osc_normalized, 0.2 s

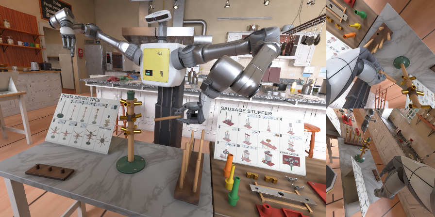R 506 -301 503, -1 -3 -100, 47 88 -3, 27, tips 14 21 134, 17 81 136, 7 47 80, -11 43 71. L 483 382 284, 0 -92 -39, 22 -38 90, 0, tips 17 -39 134, 18 -61 135, 7 -48 68, -11 -46 60. Base. Camera 990 627 471, -81 -51 -27, -54 84 6

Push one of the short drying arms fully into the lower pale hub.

[-0.001, 0.002, 0.001, 0.000, 0.000, 0.000, 0.48, 0.000, 0.000, 0.000, 0.000, 0.000, 0.000, 0.000, 0.000, 0.000, 0.000, 0.000, 0.000, -0.010, -0.107, -0.224, -0.161, 0.017, 0.215, 1.00, 0.000, 0.000, 0.000, 0.000, 0.000, 0.000, 0.000, 0.000, 0.000, 0.000, 0.000, 0.000, 0.000, 0.000, 0.000]
